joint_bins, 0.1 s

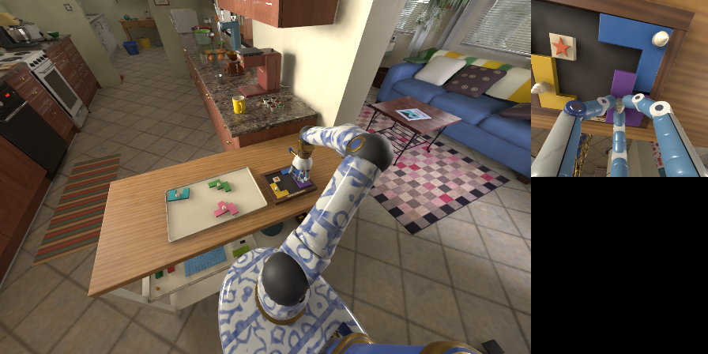R joints -94 -50 -128 94 -44 59 103, 374 -392 58, 0 0 -100, -56 -83 0, 12, tips 0 -14 146, 12 7 146, -12 7 146. Torso joints 489. Base. Camera 3 103 713, 54 -41 -74, -61 -80 0

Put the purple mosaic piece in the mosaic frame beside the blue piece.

128 127 128 127 128 129 126 0 128 128 128 128 128 128 128 128 128 128 128 128 128
